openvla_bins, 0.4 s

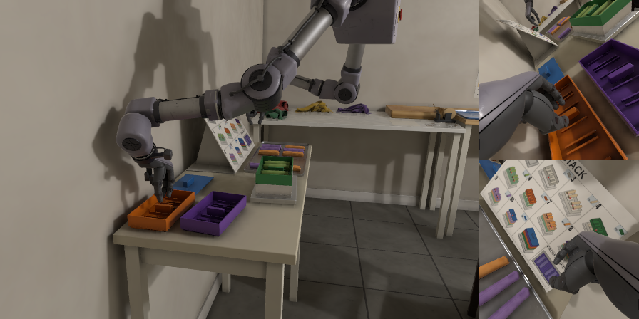R 70 -172 1716, 2 95 30, -98 7 -18, 13, tips 14 27 125, 22 66 125, 5 43 74, -11 40 66, -27 37 60. L -210 98 1044, -1 96 29, -25 28 -93, 21, tips 15 -29 124, 22 -65 126, 5 -65 125, -11 -40 66, -27 -38 59. Base. Camera 455, 0 -96 -29

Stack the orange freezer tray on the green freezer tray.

128 128 128 128 128 128 36 128 128 128 128 128 128 128 128 128 128 128 128 128 128 128 127 140 132 128 128 128 57 128 128 128 128 128 128 128 128 128 128 128 128 128 128 128 128 128 128
